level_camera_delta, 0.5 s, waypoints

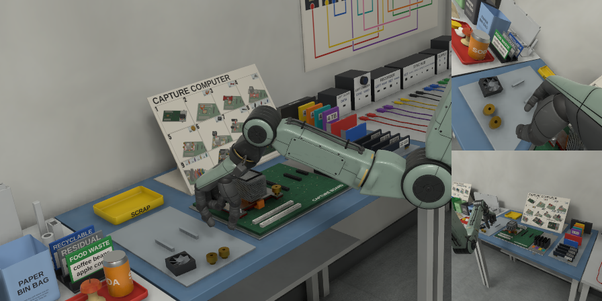R -83 625 1187, 2 100 1, -88 1 48, 19, tips 19 30 148, 20 83 150, 8 52 89, -14 49 79. Base. Camera 1493, -4 36 93, 99 11 0

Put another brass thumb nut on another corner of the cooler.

R500512446499502501501t500500500i500500500m500500500r500500500 B500500500
